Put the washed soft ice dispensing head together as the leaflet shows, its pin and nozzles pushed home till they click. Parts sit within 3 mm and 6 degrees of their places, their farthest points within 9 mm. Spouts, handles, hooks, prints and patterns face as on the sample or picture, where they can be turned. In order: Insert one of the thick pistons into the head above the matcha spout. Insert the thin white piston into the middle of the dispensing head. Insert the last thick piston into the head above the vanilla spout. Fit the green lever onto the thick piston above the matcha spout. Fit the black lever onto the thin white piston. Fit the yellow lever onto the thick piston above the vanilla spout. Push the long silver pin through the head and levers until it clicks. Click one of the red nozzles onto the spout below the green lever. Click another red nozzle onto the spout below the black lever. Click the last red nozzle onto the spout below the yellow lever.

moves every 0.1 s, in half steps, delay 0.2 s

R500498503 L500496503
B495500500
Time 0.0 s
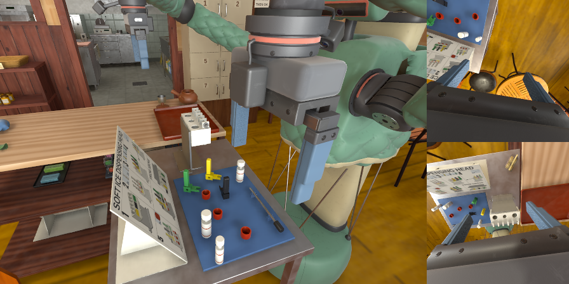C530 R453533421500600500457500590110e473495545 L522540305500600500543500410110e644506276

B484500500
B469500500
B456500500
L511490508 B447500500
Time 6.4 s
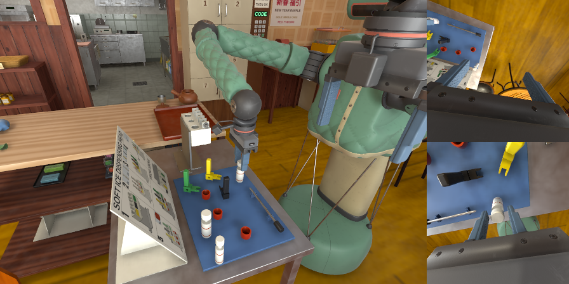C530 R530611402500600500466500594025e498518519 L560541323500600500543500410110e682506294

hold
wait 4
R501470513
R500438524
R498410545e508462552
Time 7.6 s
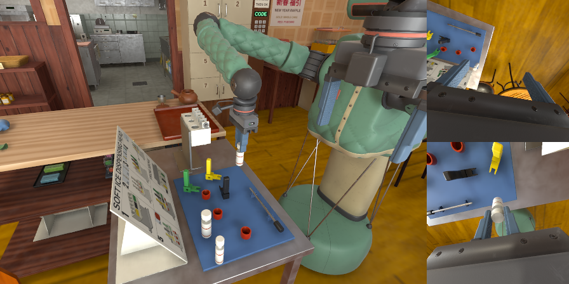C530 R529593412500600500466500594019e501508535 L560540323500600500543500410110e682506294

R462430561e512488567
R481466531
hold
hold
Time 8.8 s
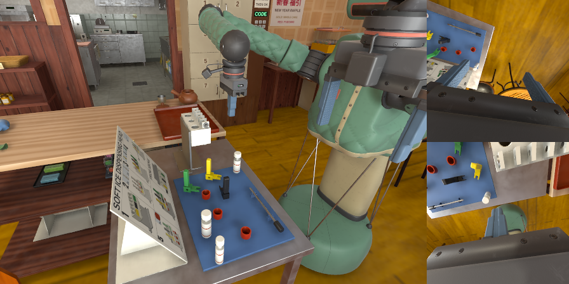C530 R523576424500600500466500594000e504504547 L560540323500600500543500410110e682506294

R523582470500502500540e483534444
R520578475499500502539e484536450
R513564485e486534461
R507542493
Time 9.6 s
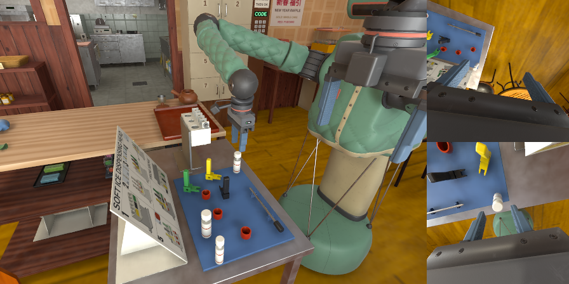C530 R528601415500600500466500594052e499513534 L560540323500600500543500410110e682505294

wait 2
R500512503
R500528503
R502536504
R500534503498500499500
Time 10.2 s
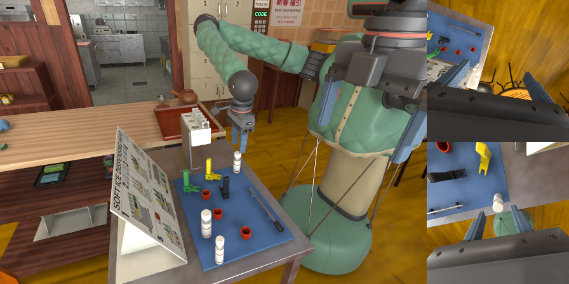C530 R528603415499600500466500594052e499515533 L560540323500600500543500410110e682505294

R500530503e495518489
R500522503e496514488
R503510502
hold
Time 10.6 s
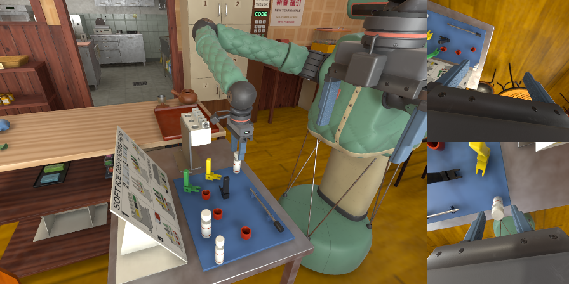C530 R528610415500600500466500594052e498518532 L560541323500600500543500410110e682505294

hold
R500496503500500500460
R500496503500500500460
R500498500500500500460
R502498501500500500460
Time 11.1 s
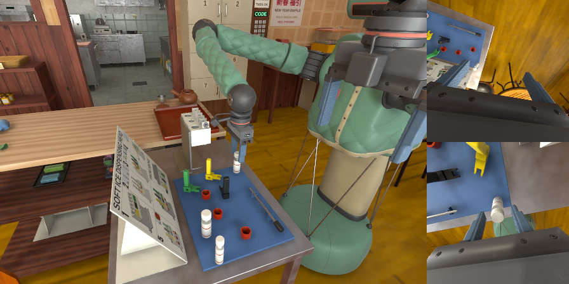C530 R529611415500600500466500594052e498518532 L560540323500600500543500410110e682505294

R502498501500500500472
hold
hold
hold
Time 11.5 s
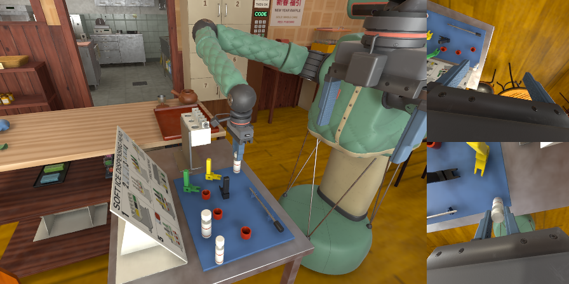C530 R529611415500600500466500594024e498518532 L560540323500600500543500410110e682505294

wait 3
R502498501
hold
hold
R501472508
R503444517
R499414533
R493402549e517462553
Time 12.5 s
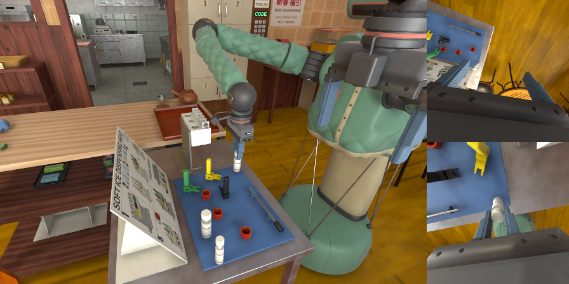C530 R529606417500600500466500594024e499516535 L560541323500600500543500410110e682505294

R484394557e520460570
R475400560e520468573
R459402562e520476573
R449410559e519484567
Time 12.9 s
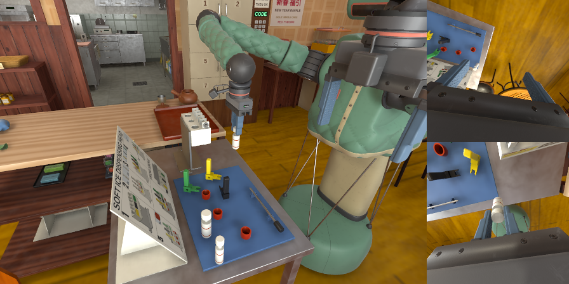C530 R525585428500600499466501594024e503507550 L560540323500600500543500410110e682506294

R435416557e519490564
R425422555e517496553
R414430550e512500545
R406440547e509504536
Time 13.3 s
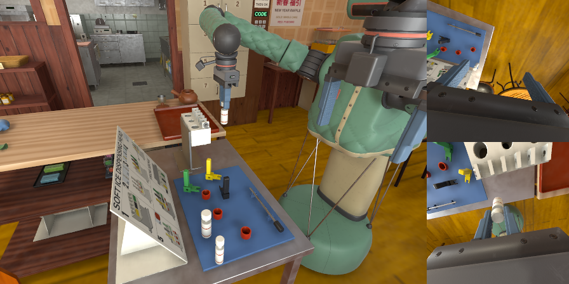C530 R512568439500600500466501594024e508504566 L560540323500600500543500410110e682506294

R401460540e502512521
R398478534e498516510
R412504524e493518500
R435524516
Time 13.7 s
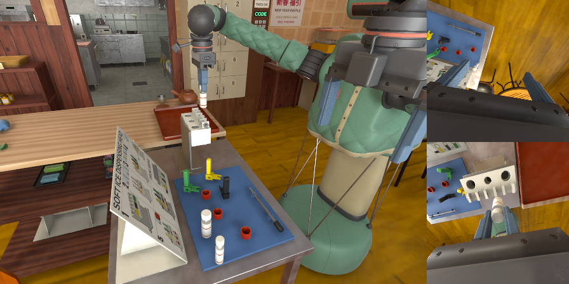C530 R491559448501600500466501594024e510505573 L560540323500600500543500410110e682506294

R465532508
R485530504
R498516503
hold
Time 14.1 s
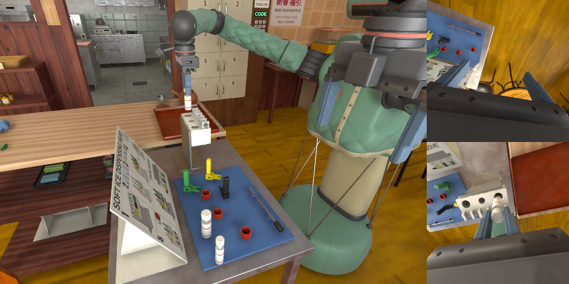C530 R482565449500600500466500594024e508509573 L560541323500600500543500410110e682506294

hold
hold
R500510503
R500524503
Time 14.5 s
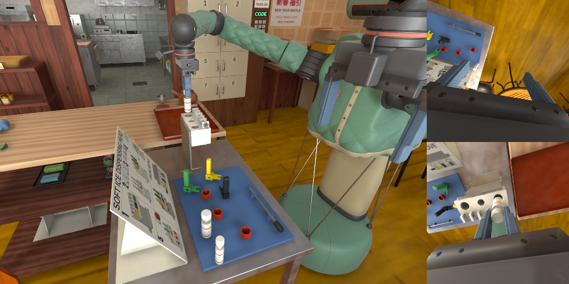C530 R482566449500600500466500594024e508509574 L560540323500600500543500410110e682506294

R501534506
R502538504
R500540503e491516491
R502554501
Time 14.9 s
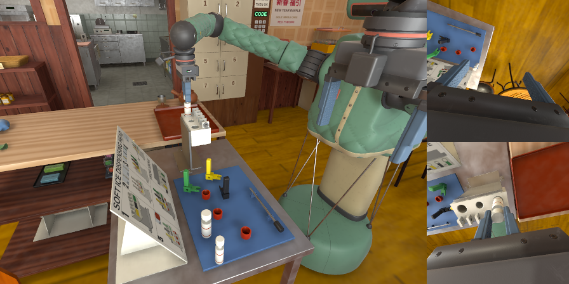C530 R482571450500600500466500594024e507512574 L560540323500600500543500410110e682506294

R500570503
R499576502
R499574502
R499574502
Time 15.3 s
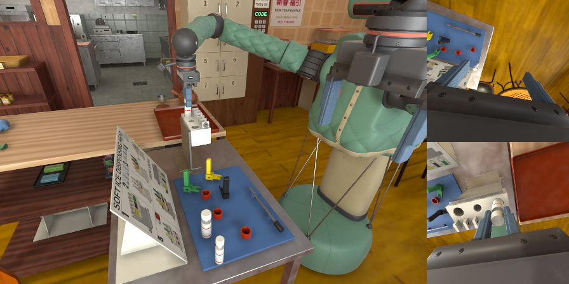C530 R482577450499600500466500594025e506514574 L560540323500600500543500410110e681506294

R500560503
hold
R500538503
hold
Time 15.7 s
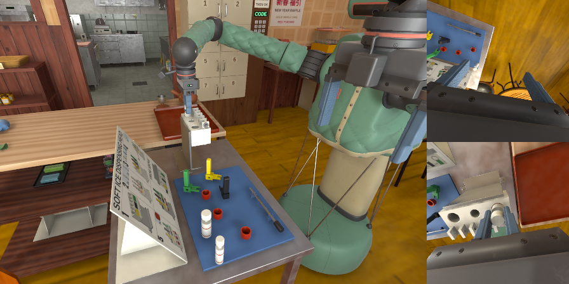C530 R482583450500600500466500594025e506517573 L560541323500600500543500410110e681506294

R500532503
R500518503e497502493
R502502501500500500515
R502498501
hold
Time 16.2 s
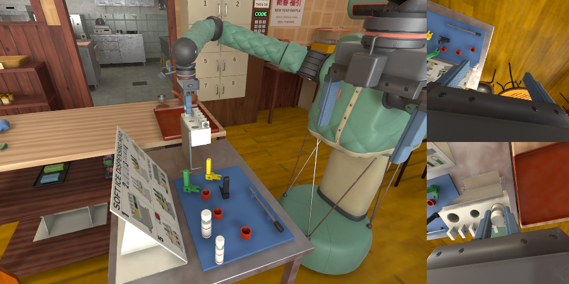C530 R482583450500600500466500594025e506516573 L560541323500600500543500410110e681506294

hold
R503492502
R503476502
R502460504
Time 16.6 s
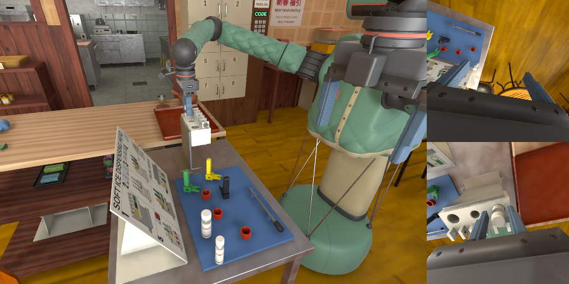C530 R482583449500600500466500594040e506516573 L560540323500600500543500410110e682506294

R500456503
R500462503
R500478503
R500492503
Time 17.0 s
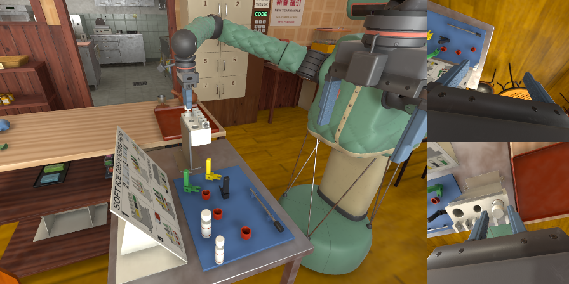C530 R482575450500600500466500594040e507513574 L560540323500600500543500410110e682506294

hold
R500498503500500500461
hold
hold
hold
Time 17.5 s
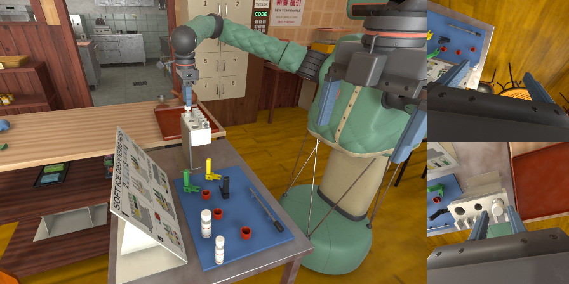C530 R482574450500600500466500594025e507513574 L560540323500600500543500410110e682506294

hold
hold
R502502501
R502510501
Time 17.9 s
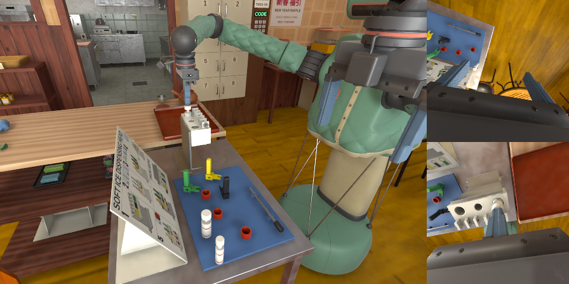C530 R482574450500600500466500594000e507513574 L560540323500600500543500410110e682506294

R500520503e494506488
R500528503
R500538503
R500550503
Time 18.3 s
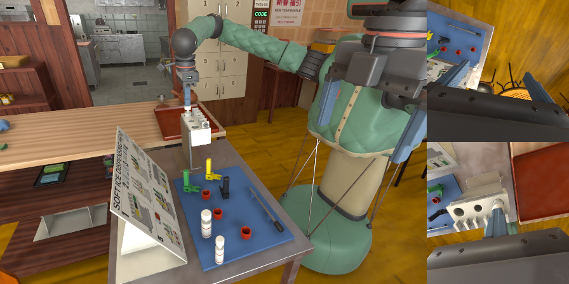C530 R482576450499600500466500594000e507513574 L560540323500600500543500410110e682506294

R500558503
hold
hold
hold
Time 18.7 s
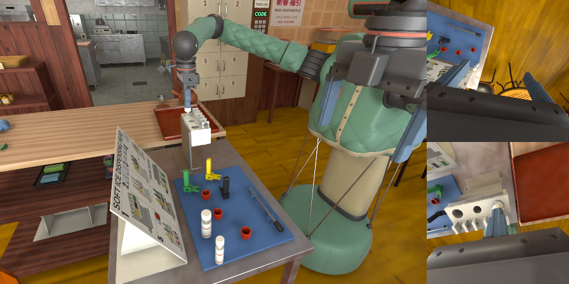C530 R482578449499600500466500594000e506514573 L560541323500600500543500410110e681506294

hold
R505522489
R510506468500500497540
R520498426498500499540e481490426
R529492396498500499540e478484399
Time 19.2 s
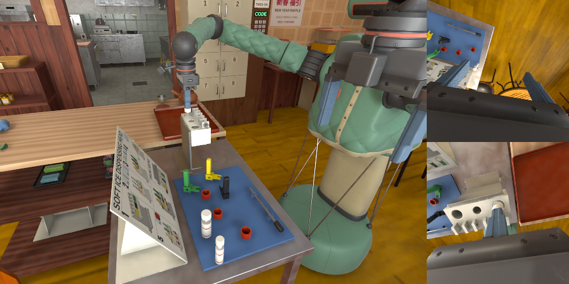C530 R482578448500600501467499594000e506514571 L560540323500600500543500410110e681506294

R534492382497500500523e477488389
R534494385497500500500e482490387
R532502388e483498381
R528508390e487506379
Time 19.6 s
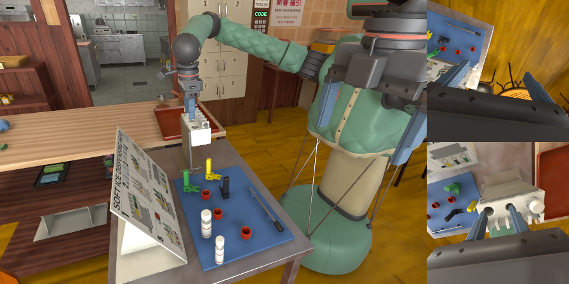C530 R488578423500600501467499594045e502510549 L560541322500600500543500410110e682506294

R528514390e492510379
R529514386e497512376
R530514384e501516374
R530516387e505522377
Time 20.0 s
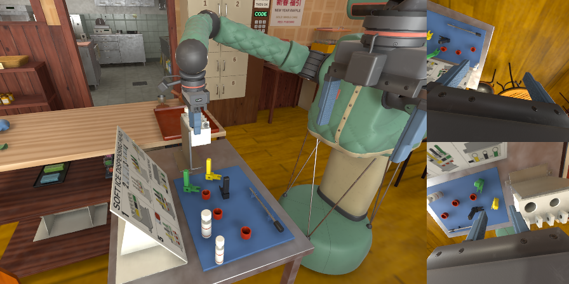C530 R494580400500600501467500594045e501510525 L560540323500600500543500410110e682505294

R529518389e511524376
R527520392e516526379
R529524389e521532376
R529524389e527536375
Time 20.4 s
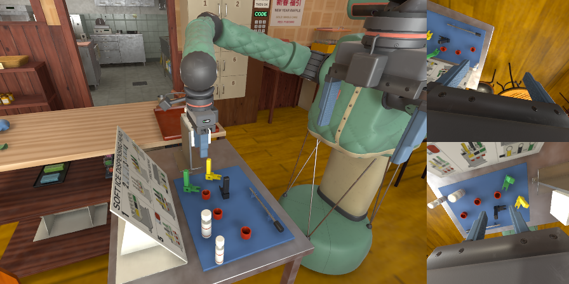C530 R500585375501600501467499594045e503512501 L560540323500600500543500410110e682505294

R528526390e532540378
R528528390e537542377
R526528396e541546382
R526530401e546548386
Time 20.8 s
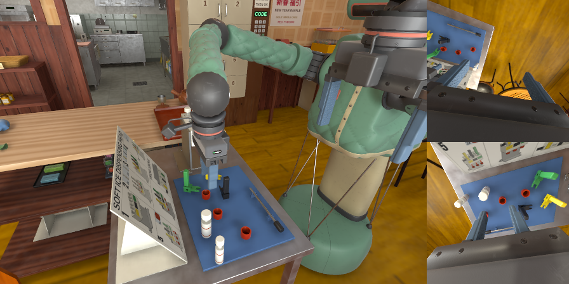C530 R506591351501600501467499594045e509518477 L560540323500600500543500410110e682505294

R522530416
R517528431
R510524458
R506520475
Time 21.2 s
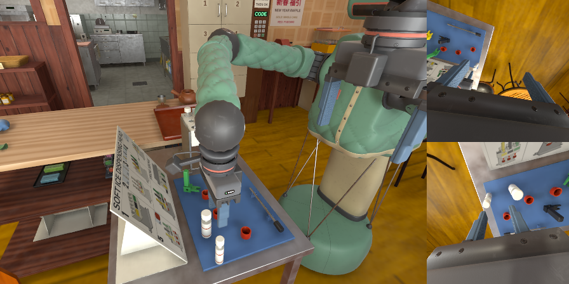C530 R510598332501600501467499594045e518525458 L560541323500600500543500410110e681505294

R501510491
hold
hold
hold
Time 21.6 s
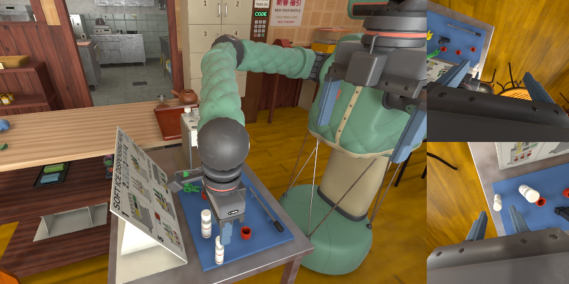C530 R511601328500600500467500594045e520528454 L560540323500600500543500410110e681505294

hold
hold
R502496504
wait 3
R500512503
R500528503
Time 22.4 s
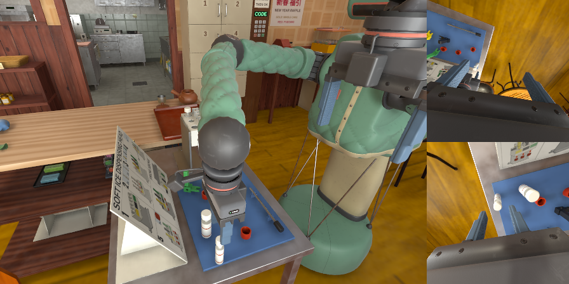C530 R511601328500600500467500594045e519527454 L560540323500600500543500410110e681505294

R500536503
R502534501
R503530502
R502522504
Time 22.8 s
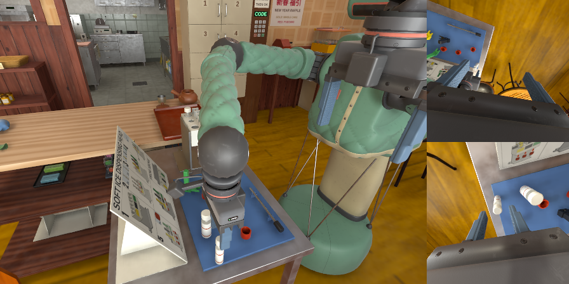C530 R511607328500600500467500594045e519531454 L560540323500600500543500410110e681505294

hold
R500500503
R500496503500500500460
R500496503500500500460
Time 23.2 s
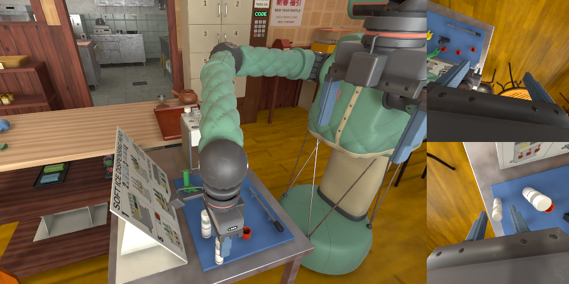C530 R511611328500600500467500594045e519533454 L560540323500600500543500410110e681505294

R500496503500500500460
R502496501500500500463
hold
hold
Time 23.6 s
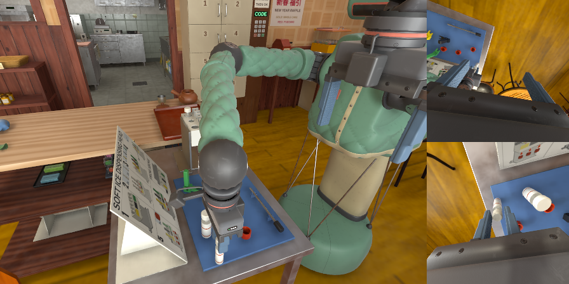C530 R511611328500600500467500594018e519533454 L560540323500600500543500410110e681505294

hold
hold
R505478521
R509458543
R511438571e474456558
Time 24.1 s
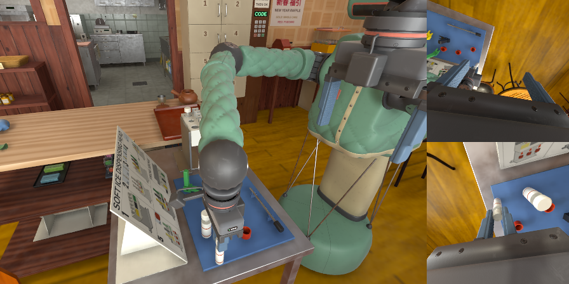C530 R512610329500600501467500594018e518532455 L560541323500600500543500410110e681505294

R512432591e468454573
R509430599e467458582
R507432605e468462588
R504436606e473464588
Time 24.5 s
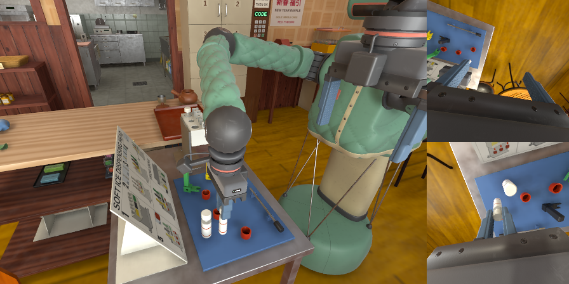C530 R514597347500600500467500594018e511520472 L560540323500600500543500410110e681505294

R499438607e476468590
R493438607e479470593
R489440607e482474592
R485440609e485476595
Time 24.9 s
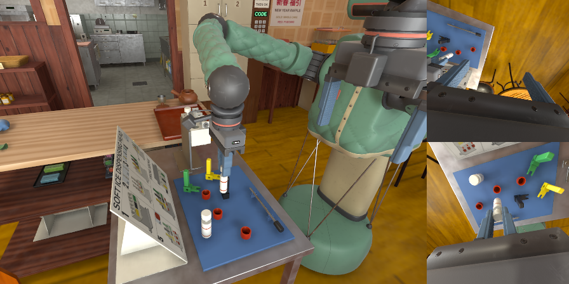C530 R513585369500600500467500594018e506510494 L560540323500600500543500410110e682505294

R482440609e488480597
R477444606e492486595
R472444607500500500500e494490599
R466448608e497494598
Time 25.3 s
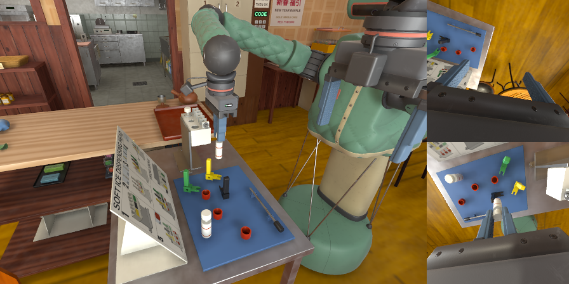C530 R510573391500600500467500594018e503504517 L560540323500600500543500410110e682505294

R462450607e501496596
R457456607e503500593
R453462606e504506588
R447470604e506510585
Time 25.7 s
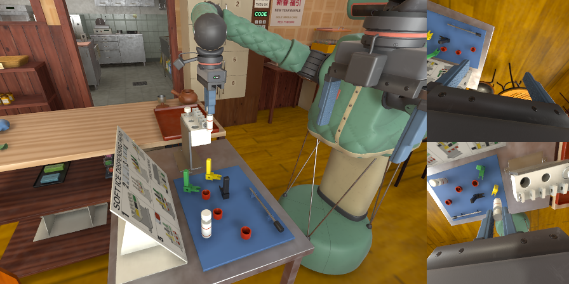C530 R501563413500600499467500594018e504502540 L560540323500600500543500410110e682506294

R444482595e504518574
R448502578e501526557
R459520559e497530539
R475530536e495526518
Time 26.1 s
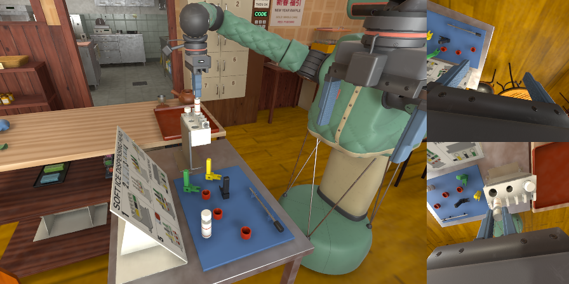C530 R490560433500600500467500594018e506504559 L560540323500600500543500410110e682506294

R489526516
R498516506
R500504503
hold
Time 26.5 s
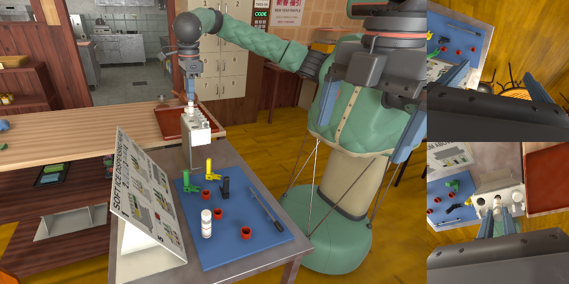C530 R486565437500600500467500594018e506507563 L560541323500600500543500410110e682506294

hold
R500510503
R500524503502500501500
R500532503
R502536501
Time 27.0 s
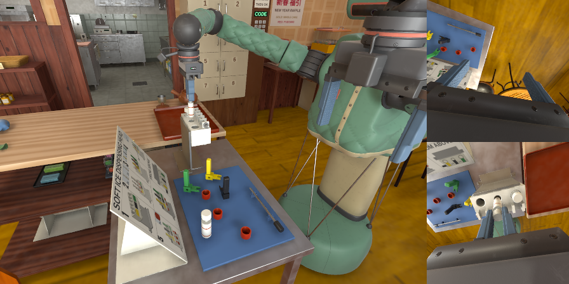C530 R486567438500600500467500594018e505509563 L560540323500600500543500410110e682506294

R502542501e491520489
R502552504e489522488
R499568504501500498500e486532488
R498574503e486534488
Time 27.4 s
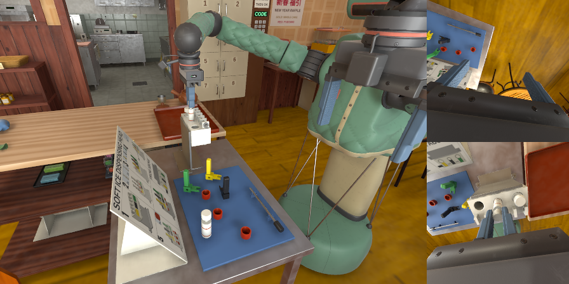C530 R487572437499600500467499594019e504510562 L561540323500600500543500410110e682506294

R498572503
R499570504
R499556504
hold
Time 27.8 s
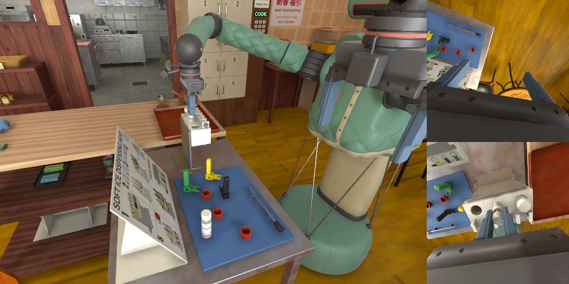C530 R487581437499600501467499594018e503514562 L560541323500600500543500410110e681506294

hold
hold
R500514503
R500500503500500500515
R500498503
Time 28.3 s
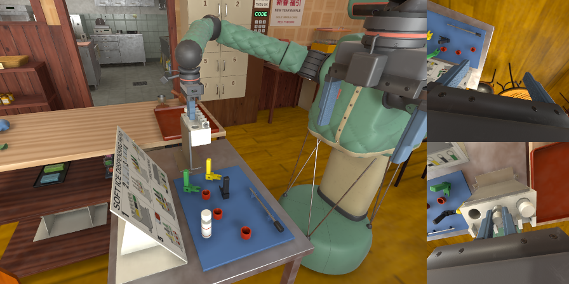C530 R486583437500600501467499594018e503515562 L560541323500600500543500410110e681506294

hold
hold
R503492502
R503474502
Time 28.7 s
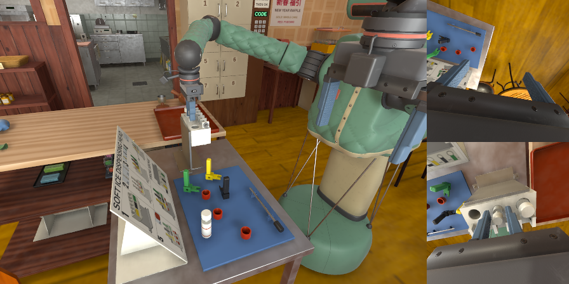C530 R486583437500600501467499594033e503515562 L560541323500600500543500410110e682506294

R503460502498500499500
R500456503
R500464503e501488491
R500478503
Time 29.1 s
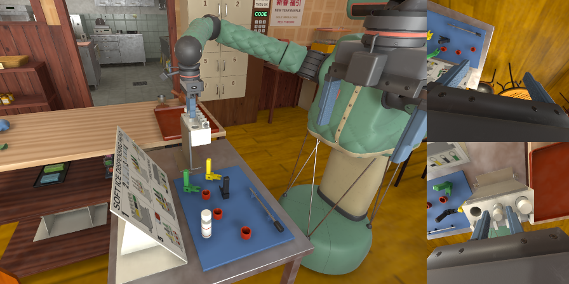C530 R486578437500600500467500594033e504513563 L560540323500600500543500410110e682506294

hold
hold
R500498503500500500467
hold
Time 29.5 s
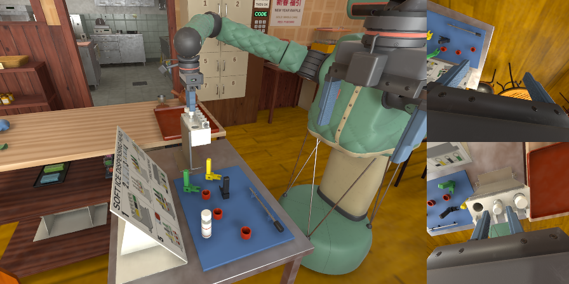C530 R486574437500600500467500594033e504511563 L560540323500600500543500410110e682506294

hold
hold
hold
hold
R500502503
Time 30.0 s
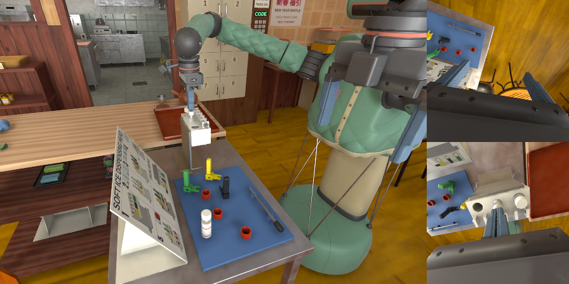C530 R486574437500600500467500594000e504511562 L560540323500600500543500410110e682506294

R500510503
R502518501
R502526501
R502536501
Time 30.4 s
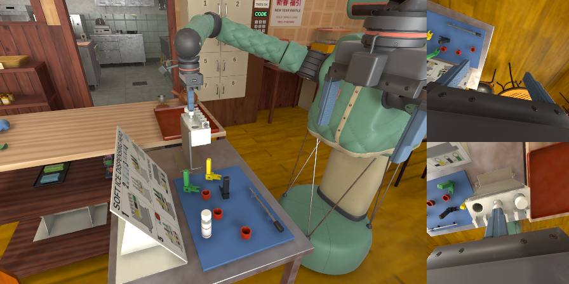C530 R486576437500600500467500594000e504512562 L560540323500600500543500410110e682506294

R500548503
R500554503
hold
R500538503500500497500
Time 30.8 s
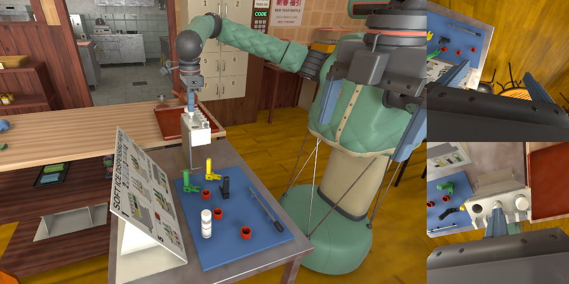C530 R486577437499600500467500594000e503513562 L561540323500600500543500410110e681506294

hold
hold
R505520486e493504475
R508504464501500498540e492494455
